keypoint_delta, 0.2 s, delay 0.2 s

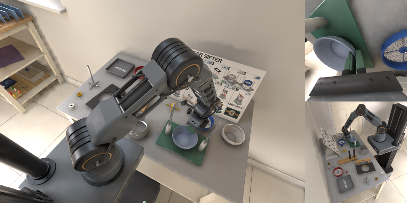R 226 682 375, -16 97 -19, 66 25 71, 6. Base. Camera 741, 4 78 62, 100 -5 0

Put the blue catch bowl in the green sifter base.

R499499500486496483517507516 B500500500
